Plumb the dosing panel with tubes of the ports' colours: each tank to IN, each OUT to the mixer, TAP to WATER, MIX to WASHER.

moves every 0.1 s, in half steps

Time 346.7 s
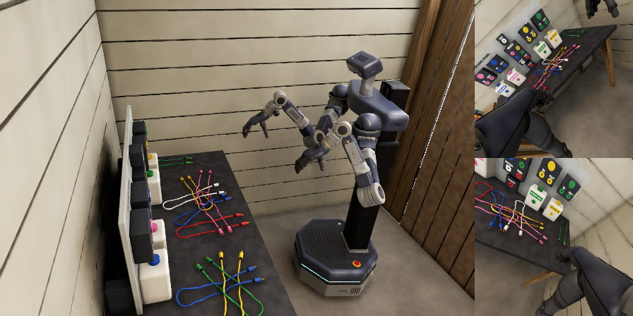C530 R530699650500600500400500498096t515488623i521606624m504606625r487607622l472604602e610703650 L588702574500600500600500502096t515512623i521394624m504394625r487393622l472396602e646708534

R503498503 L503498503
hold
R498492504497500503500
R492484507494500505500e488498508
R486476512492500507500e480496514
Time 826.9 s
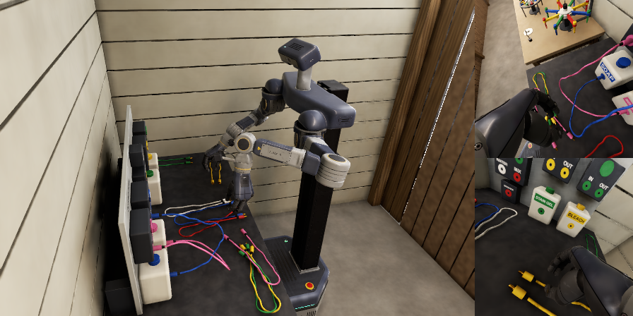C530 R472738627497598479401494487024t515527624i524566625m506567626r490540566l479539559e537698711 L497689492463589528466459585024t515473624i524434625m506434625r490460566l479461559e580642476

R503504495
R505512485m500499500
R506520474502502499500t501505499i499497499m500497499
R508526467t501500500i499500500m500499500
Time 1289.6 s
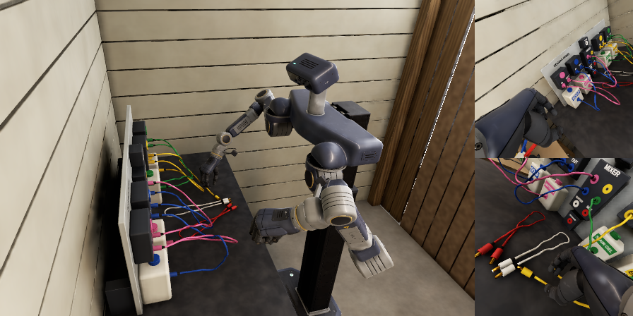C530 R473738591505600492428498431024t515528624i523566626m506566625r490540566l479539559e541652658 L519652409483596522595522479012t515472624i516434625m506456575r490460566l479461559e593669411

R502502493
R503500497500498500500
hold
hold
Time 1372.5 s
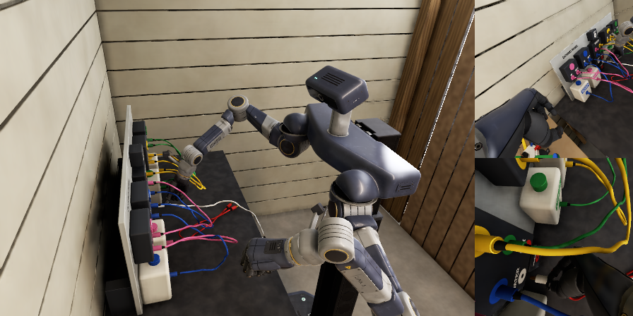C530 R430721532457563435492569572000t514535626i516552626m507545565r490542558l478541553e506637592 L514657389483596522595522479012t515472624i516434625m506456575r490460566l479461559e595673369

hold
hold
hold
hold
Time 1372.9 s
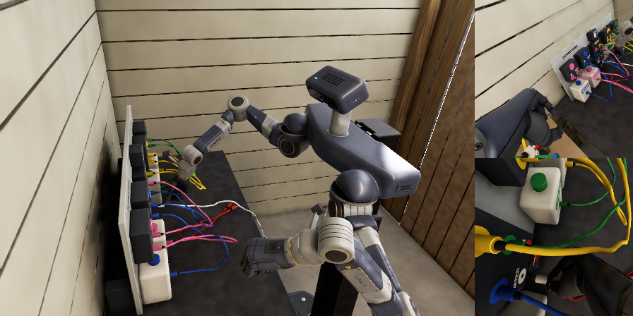C530 R430721532457563435492569572000t514535626i516552626m507545565r490542558l478541553e506637592 L514657389483596522595522479012t515472624i516434625m506456575r490460566l479461559e595673369

hold
hold
hold
hold
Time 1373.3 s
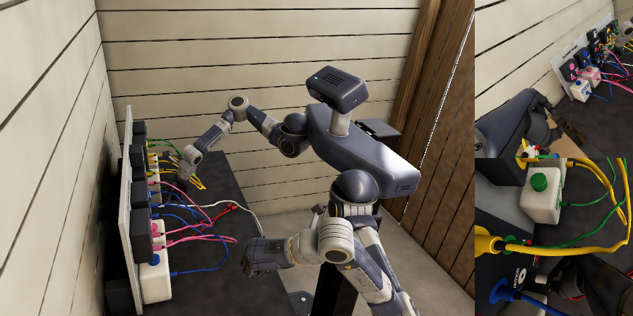C530 R430721532457563435492569572000t514535626i516552626m507545565r490542558l478541553e506637592 L514657389483596522595522479012t515472624i516434625m506456575r490460566l479461559e595673369

hold
hold
hold
hold
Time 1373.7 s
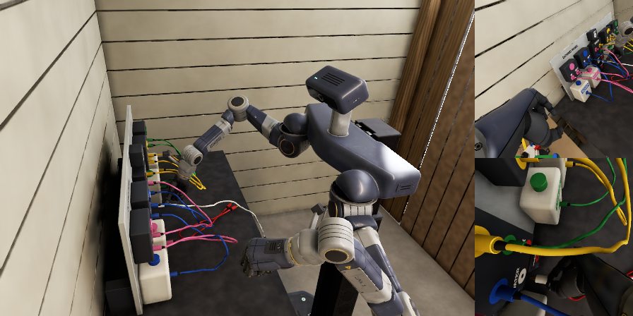C530 R430721532457563435492569572000t514535626i516552626m507545565r490542558l478541553e506637592 L514657389483596522595522479012t515472624i516434625m506456575r490460566l479461559e595673369

hold
hold
hold
hold
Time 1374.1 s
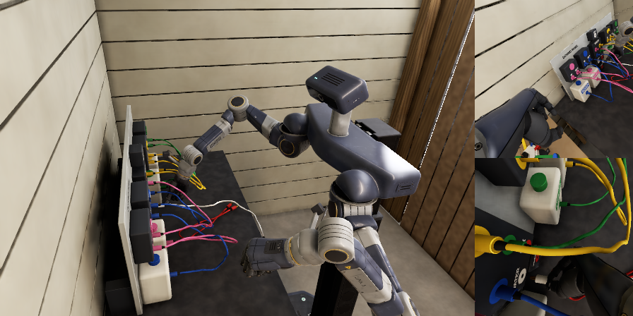C530 R430721532457563435492569572000t514535626i516552626m507545565r490542558l478541553e506637592 L514657389483596522595522479012t515472624i516434625m506456575r490460566l479461559e595673369

hold
hold
hold
hold
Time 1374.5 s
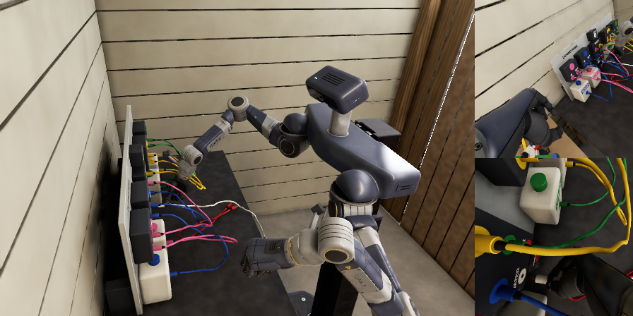C530 R430721532457563435492569572000t514535626i516552626m507545565r490542558l478541553e506637592 L514657389483596522595522479012t515472624i516434625m506456575r490460566l479461559e595673369

hold
hold
R494496500502502496500
R486494496502504493500
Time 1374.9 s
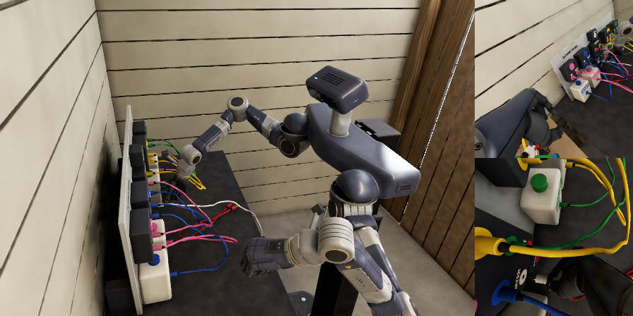C530 R429720531458564436495569572000t514535626i516552626m507545565r490542558l478541553e505637592 L514657389483596522595522479012t515472624i516434625m506456575r490460566l479461559e595673369

R482494494501502492500
R482494494502502493500
R485494495
R489496496
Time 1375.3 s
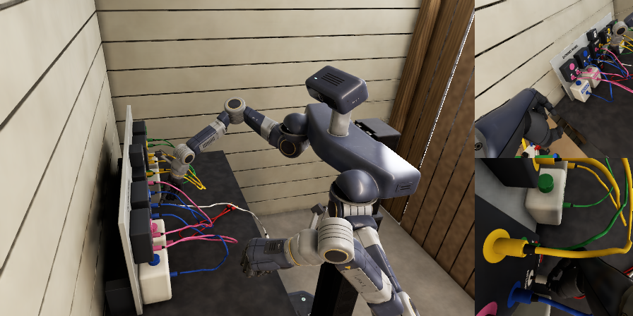C530 R425719530460566437498568573000t514535626i516552626m507545565r490542558l478541553e502638589 L513657389483596522595522479012t515472624i516434625m506456575r490460566l479461559e595673369

R492498499
R493498498
R493498498t503513497i502488496
hold
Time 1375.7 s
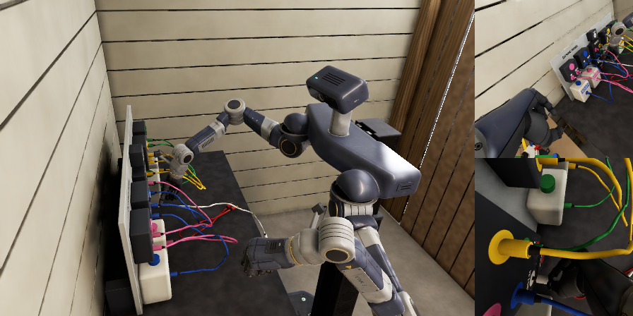C530 R424720530460566437498568573000t512536625i516552626m507545565r490542558l478541553e501639588 L514657389483596522595522479012t515472624i516434625m506456575r490460566l479461559e595673369

hold
hold
Rt504512496m500499501r500499501
Rl501500501
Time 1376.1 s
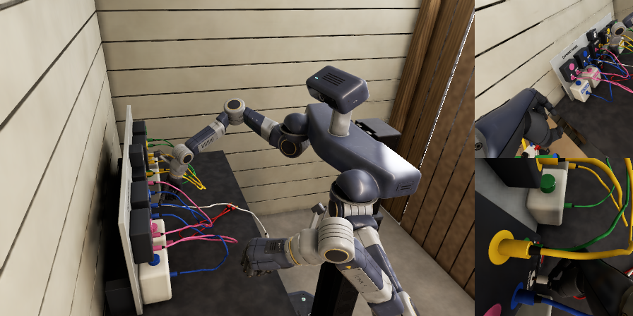C530 R424720530460567437498568573000t512538625i517550625m507544566r490542559l478541553e501639588 L514657389483596522595522479012t515472624i516434625m506456575r490460566l479461559e595673369

Rm500500502
Rt503510497m500500501r500500501
Rt504512496i502490496
Rt504513496i502489496m500500499r500500499l500500499
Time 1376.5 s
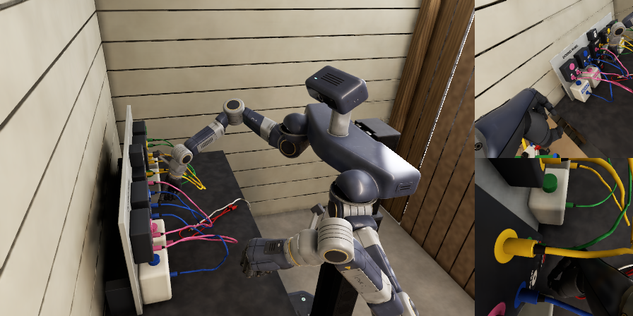C530 R423719529460566437498568573000t512539624i518548625m507544567r490542560l479541554e501639587 L513657389483596522595522479012t515472624i516434625m506456575r490460566l479461559e595673369

Rt503506499i500499500m500500501r500500501l500499501
Rm500500502r500499502l500499502
Rt503504499i500501500m500500504r500499504l500499503
Rt503510497i501492497m500500501r499500500l500500501
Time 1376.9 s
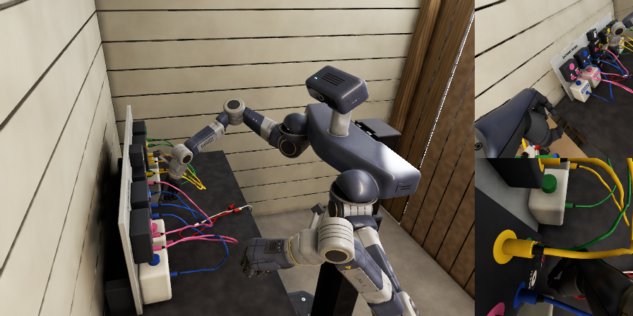C530 R424719530460566437498568573000t513540625i517551625m507544570r490541562l478540556e501639587 L514657389483596522595522479012t515472624i516434625m506456575r490460566l479461559e595673369

Rt503506498i501495498m500500498r500501498l500501498
Rr500501498l501501498
Ri501496499m500500499l501500499
Rt502505498
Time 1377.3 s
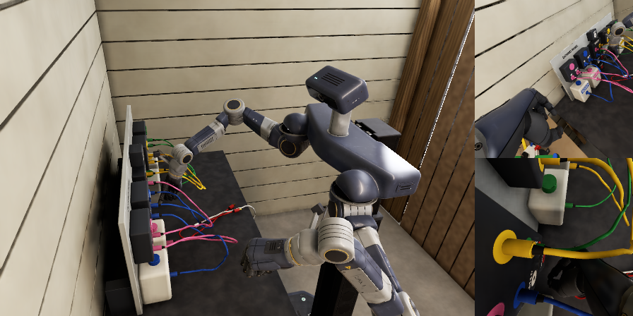C530 R424719530460566437498568573000t513541624i517551626m507544568r490542560l479540554e501639588 L514657389483596522595522479012t515472624i516434625m506456575r490460566l479461559e595673369

Ri500496499
hold
hold
Rt502505499i501497499
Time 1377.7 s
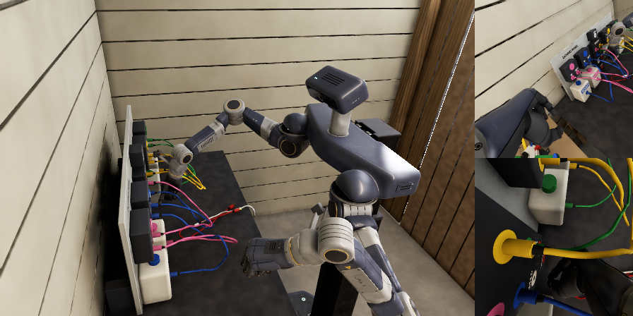C530 R424719530460566437498568573000t513540624i517550625m507544568r490542560l479540554e501639588 L514657389483596522595522479012t515472624i516434625m506456575r490460566l479461559e595673369

hold
Rt502505498i501498499
Rt502502499i500501500m500500502r500499502l500500502
Rt502501499i500502500m500500503r500499503l500499503
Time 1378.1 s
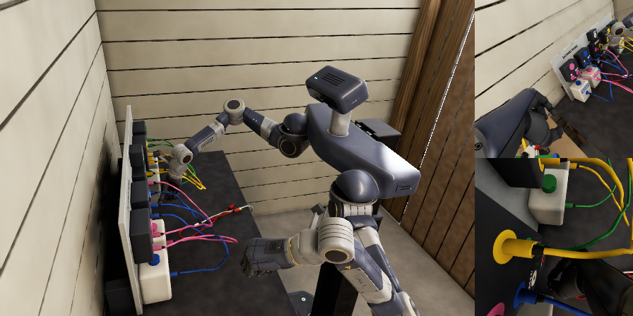C530 R424719530460566437498568573000t513538624i518549625m507544569r490541561l479540555e501639588 L514657389483596522595522479012t515472624i516434625m506456575r490460566l479461559e595673369

Rt502503499i500502500m500500503r500499503
Rt502505499i500501500
hold
Rr500500499
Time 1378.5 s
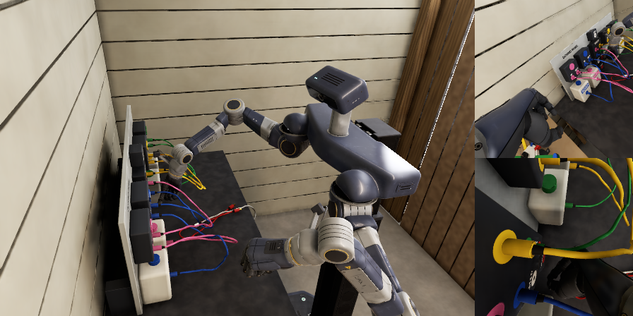C530 R424719530460566437498568573000t513538624i518548625m507544571r490540563l479539557e501639588 L514657389483596522595522479012t515472624i516434625m506456575r490460566l479461559e595673369

Rt502504498i500502500
Rr499500500
Rr500500501
Rt501505499i500501500r500501500
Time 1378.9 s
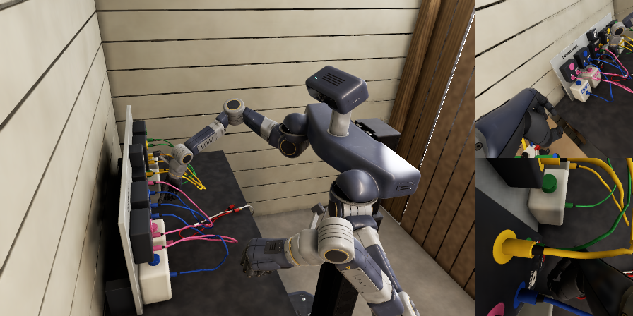C530 R424719530460566437498568573000t513538624i518548625m507544571r490540563l478539557e501639588 L514657389483596522595522479012t515472624i516434625m506456575r490460566l479461559e595673369

Rm500500499r500501499l500501499
Rm500500498r500501498l500501498
hold
Rt502504498i500502500l501500499
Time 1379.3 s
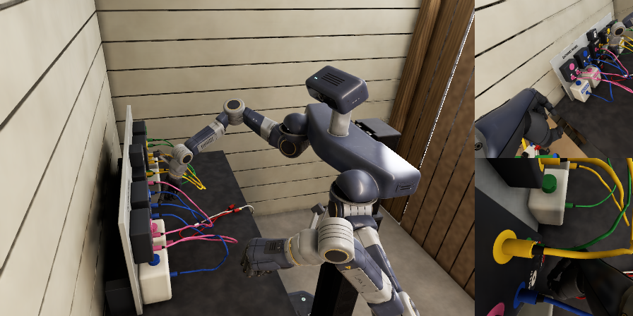C530 R424719530460566437498568573000t513538624i518548625m507544569r490541561l478540556e501639588 L514657389483596522595522479012t515472624i516434625m506456575r490460566l479461559e595673369

Rl501500500
Rm500500501r500500501
Ri500501500m500499500r500499500
Rm500500499r500500499
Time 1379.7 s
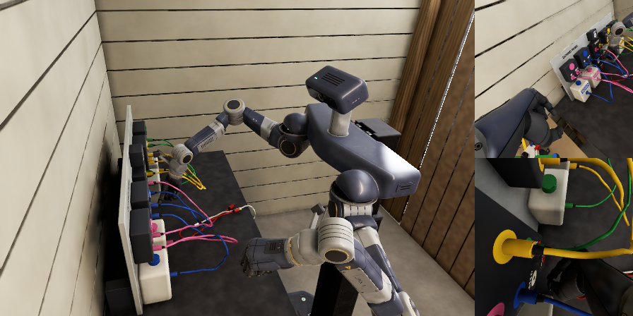C530 R424719530460566437498568573000t513538623i518548625m507544570r490541562l479540556e501639588 L514657389483596522595522479012t515472624i516434625m506456575r490460566l479461559e595673369

hold
Ri500502500l500500499
hold
Rt501504499
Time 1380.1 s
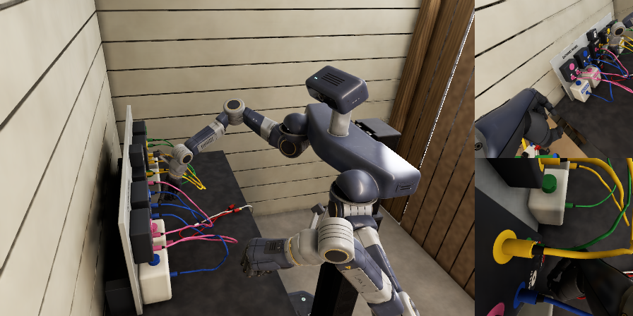C530 R424719530460566437498568573000t513538623i518548625m507544568r490541561l479540555e501639588 L514657389483596522595522479012t515472624i516434625m506456575r490460566l479461559e595673369

hold
hold
hold
hold
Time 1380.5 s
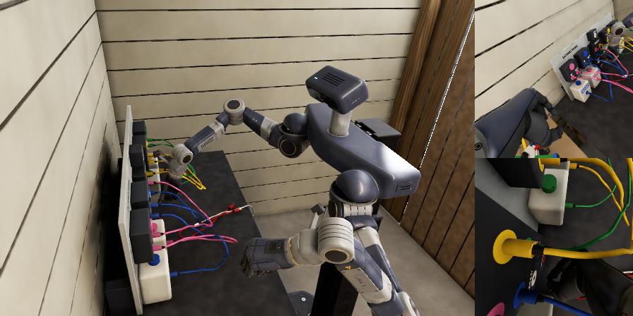C530 R424719530460566437498568573000t513538624i518548625m507544568r490541561l479540555e501639588 L514657389483596522595522479012t515472624i516434625m506456575r490460566l479461559e595673369

hold
hold
Ri500503500
Ri500503500
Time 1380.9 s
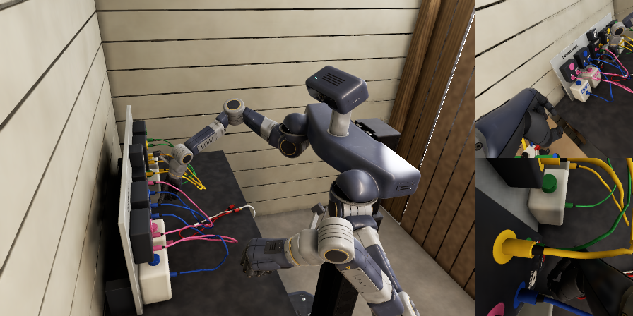C530 R424719530460566437498568573000t513538624i519548625m507544568r490541561l479540555e501639588 L514657389483596522595522479012t515472624i516434625m506456575r490460566l479461559e595673369

Ri500503500
hold
hold
hold
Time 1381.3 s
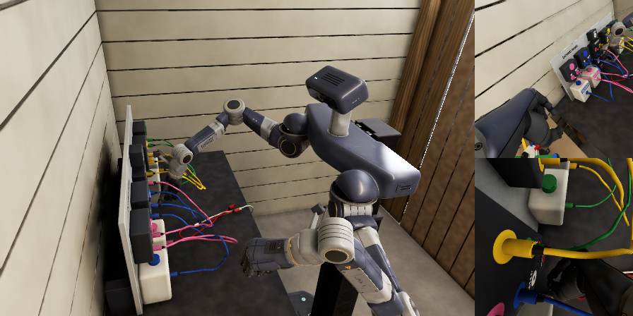C530 R424719530460566437498568573000t513538624i519548625m507544568r490541561l479540555e501639588 L514657389483596522595522479012t515472624i516434625m506456575r490460566l479461559e595673369

hold
hold
hold
hold
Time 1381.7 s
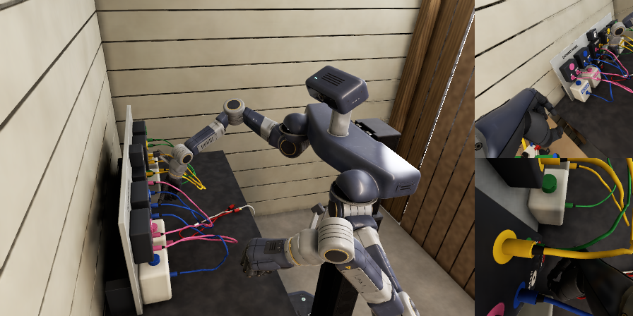C530 R424719530460566437498568573000t513538624i519548625m507544568r490541561l479540555e501639588 L514657389483596522595522479012t515472624i516434625m506456575r490460566l479461559e595673369

hold
hold
hold
hold
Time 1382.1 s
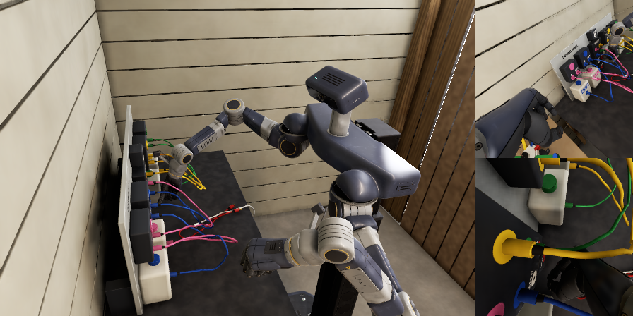C530 R424719530460566437498568573000t513538624i519548625m507544568r490541561l479540555e501639588 L514657389483596522595522479012t515472624i516434625m506456575r490460566l479461559e595673369

hold
hold
hold
hold
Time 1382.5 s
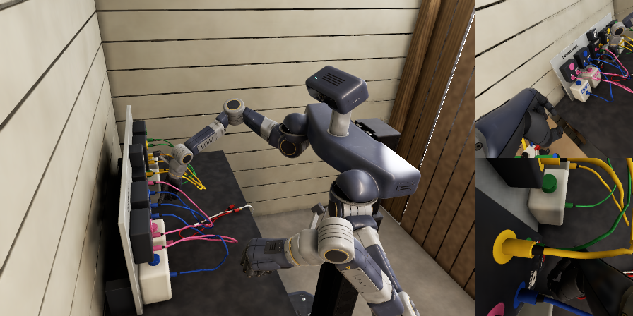C530 R424719530460566437498568573000t513538624i519548625m507544568r490541561l479540555e501639588 L514657389483596522595522479012t515472624i516434625m506456575r490460566l479461559e595673369

hold
hold
hold
hold
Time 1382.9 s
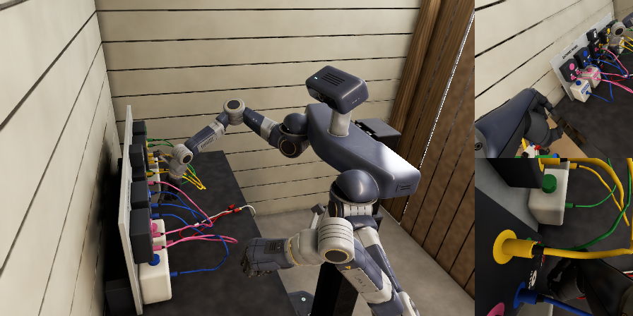C530 R424719530460566437498568573000t513538624i519548625m507544568r490541561l479540555e501639588 L514657389483596522595522479012t515472624i516434625m506456575r490460566l479461559e595673369

hold
Rt501503498
hold
hold
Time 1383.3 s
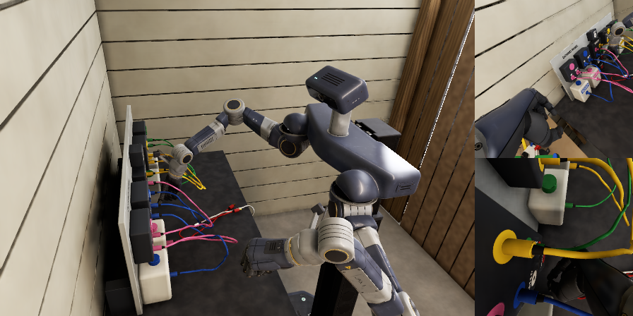C530 R424719530460566437498568573000t513538623i519548625m507544568r490541561l479540555e501639588 L514657389483596522595522479012t515472624i516434625m506456575r490460566l479461559e595673369

hold
Rt501507499i501496498
Rt502513497i502491495m500500498r500500499l500500499
Rt503515496i502490495m500500497r500501498l500501498
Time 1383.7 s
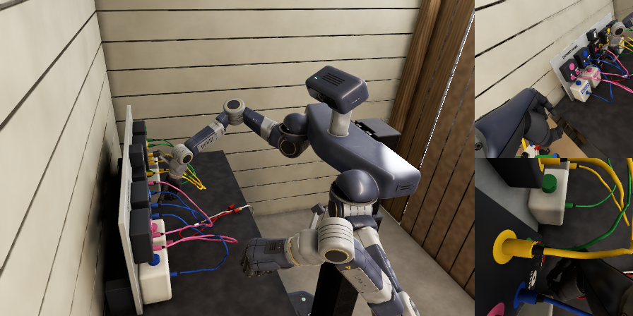C530 R424719530460566437498568573000t513538623i520546624m507544568r490541560l479540555e501639588 L514657389483596522595522479012t515472624i516434625m506456575r490460566l479461559e595673369

Ri500491495m500500497r500501497
Rt503513496i497493496m500500497l500501498
Rt503507498i496500499r499501498l500501498
Rt502497501i495506502m500501498r499501498l500501498
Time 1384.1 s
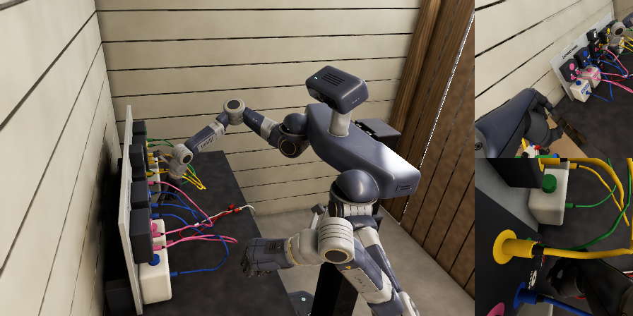C530 R424719530460566437498568573000t510547621i520545623m507544564r490542557l478542552e501639588 L514657389483596522595522479012t515472624i516434625m506456575r490460566l479461559e595673369

Rm500501500r499500500l501500500
Ri499503501m500500502r500499502l501499502
Rt505498501m500499503r500499503
Rt505498501m500499503l500499502
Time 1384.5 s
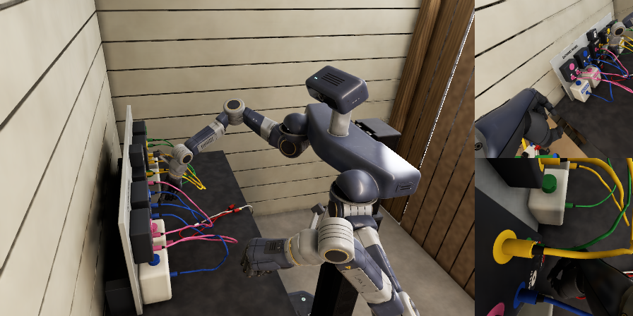C530 R424719530460566437498568573000t509545621i519546623m507544565r490542559l479541553e501639588 L514657389483596522595522479012t515472624i516434625m506456575r490460566l479461559e595673369

Ri501503502
Rm500500502r500500501
Rt504497501m500500501l501500501
hold
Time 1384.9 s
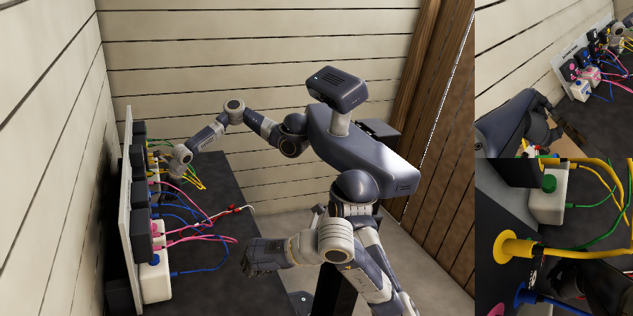C530 R424719530460566437498568573000t509545621i520547624m507544568r490542560l478540554e501639588 L514657389483596522595522479012t515472624i516434625m506456575r490460566l479461559e595673369

hold
Ri500503501
hold
hold
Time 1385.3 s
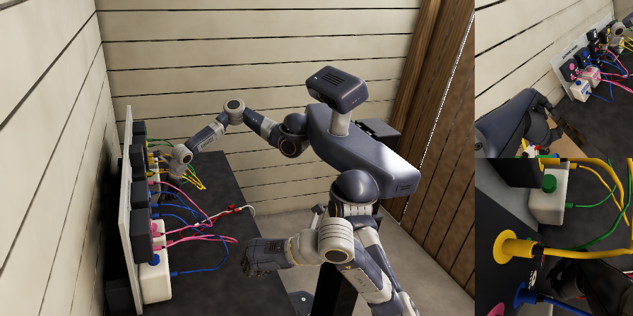C530 R424719530460566437498568573000t509545621i520547624m507544568r490542560l479541555e501639588 L514657389483596522595522479012t515472624i516434625m506456575r490460566l479461559e595673369

Rt503497501i501503501
hold
hold
hold
